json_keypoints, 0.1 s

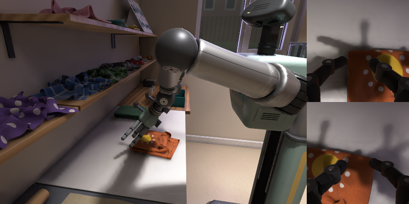R 537 -85 858, 56 2 -83, 3 -100 0, 32, tips 0 -25 145, 23 102 129, 0 25 146, -23 103 129. L 556 52 856, 55 -15 -82, -25 -97 1, 32, tips 0 26 145, 23 -101 131, 0 -24 147, -23 -102 129. Base. Camera 364 789 1268, 15 -93 -32, -99 -17 2
{"right": {"points": [469.2, -86.8, 957.5, 535.9, -58.5, 858.3, 537.4, -110.9, 858.2], "thumb": [0.0, -25.5, 145.0], "index": [23.0, 102.4, 129.4], "middle": [0.0, 24.6, 146.4], "ring": [-23.0, 102.7, 129.0]}, "left": {"points": [490.3, 69.4, 954.9, 549.4, 26.5, 856.2, 562.3, 77.1, 855.7], "thumb": [0.0, 25.5, 144.9], "index": [23.0, -100.8, 130.8], "middle": [0.0, -24.4, 146.7], "ring": [-23.0, -102.4, 129.4]}, "base": [0.0, 0.0, 0.000]}

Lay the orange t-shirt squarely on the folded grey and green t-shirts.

{"right": {"points": [470.9, -85.9, 941.6, 538.3, -58.5, 842.3, 538.2, -113.2, 842.2], "thumb": [0.0, -26.8, 144.9], "index": [23.0, 102.1, 129.7], "middle": [0.0, 25.8, 146.4], "ring": [-23.0, 102.3, 129.2]}, "left": {"points": [494.9, 63.6, 939.8, 553.4, 19.9, 840.8, 567.3, 72.5, 840.7], "thumb": [0.0, 26.8, 144.8], "index": [23.0, -102.9, 128.8], "middle": [0.0, -25.5, 146.7], "ring": [-23.0, -102.1, 129.9]}, "base": [0.0, -0.1, 0.000]}
